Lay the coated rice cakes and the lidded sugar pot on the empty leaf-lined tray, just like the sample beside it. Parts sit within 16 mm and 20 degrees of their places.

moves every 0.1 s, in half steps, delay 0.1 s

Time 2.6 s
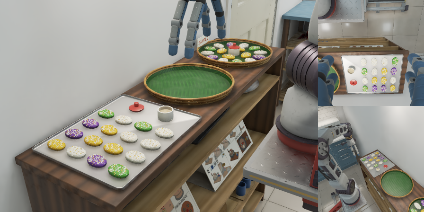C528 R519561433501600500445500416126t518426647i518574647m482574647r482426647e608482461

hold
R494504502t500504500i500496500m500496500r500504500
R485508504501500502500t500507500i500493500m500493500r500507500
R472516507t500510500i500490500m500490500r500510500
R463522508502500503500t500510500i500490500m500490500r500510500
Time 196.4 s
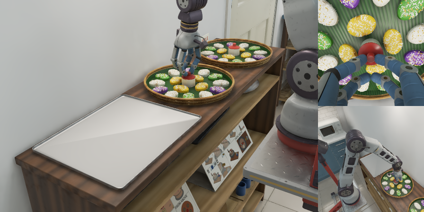C528 R518623547492599509422500437012t519486647i518514647m482507645r482491645e567492492

R500486500500498500500t500499500i500501499m500502500r500498500
R502476499499494498500t500498500i500502500m500503500r500497500
R505458496499492498500t500495500i500505500m500508501r500493501
R509444493498490497500t500493499i500508500m500512501r500489501
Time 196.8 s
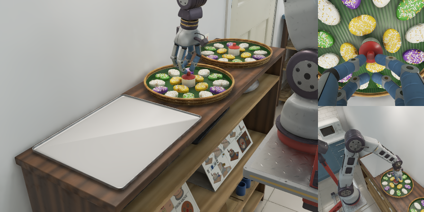C528 R518620547493599509423500436015t519484647i518515647m482509645r482490645e569491491

R522426486495488497500t500491500i500510500m500515502r500487502
R531418478495486497500t500490500i500511500m500515501r500486501
R547416469496484495500t500489500i500512500m500514501r500486501
R555422460495482494500t500489500i500512500m500513500r500487500
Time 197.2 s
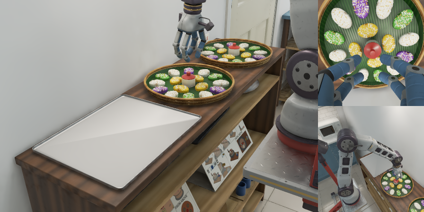C528 R522606544494600506429500430035t518474647i518525647m482524647r482476646e576487483

R566428454495482494500t500489500i500512500m500512500r500488500
R570436450495484494500t500489500i500512500m500512500r500488500
R567450453495486494500t500489500i500512500m500512500r500488500
R556462459496486495500t500489500i500512500m500512500r500488500
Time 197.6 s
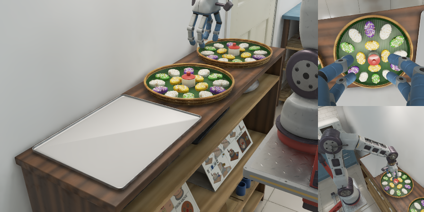C528 R535591535497600503438500421063t518460647i518540647m482539647r482461647e589483469

R544474468496490495500t500489500i500511500m500512500r500488500
R533482477498494497500t500489500i500511500m500512500r500488500
R517494489
hold
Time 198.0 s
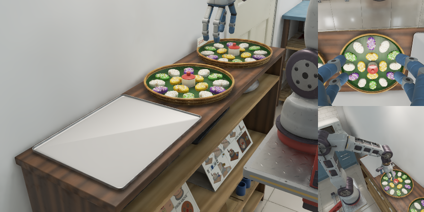C528 R545585529499600500444500417091t519446647i518553647m482553647r482447647e596482459

hold
hold
hold
hold
R500500500500498500500
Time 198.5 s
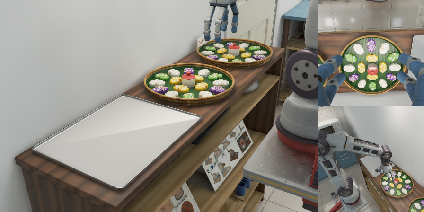C528 R546584528500600500444500417099t519443647i518557647m482557647r482442647e597482459

hold
hold
hold
hold
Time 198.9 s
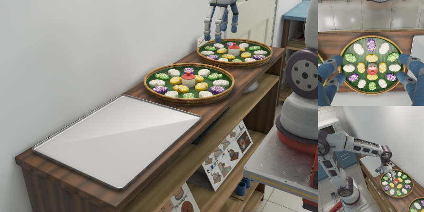C528 R546584528500600500445500417099t519442647i518557647m482557647r482442647e597482459

hold
hold
hold
hold
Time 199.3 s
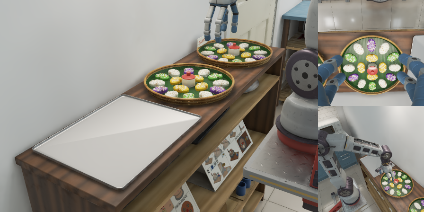C528 R546584528500600500445500417099t519442647i518557647m482557647r482442647e597482459

hold
hold
hold
hold
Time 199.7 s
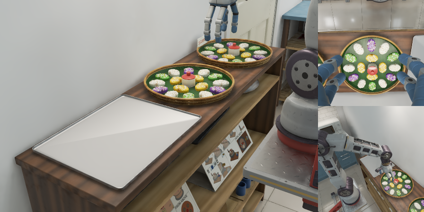C528 R546584528500600500445500417099t519442647i518557647m482557647r482442647e597482459

done
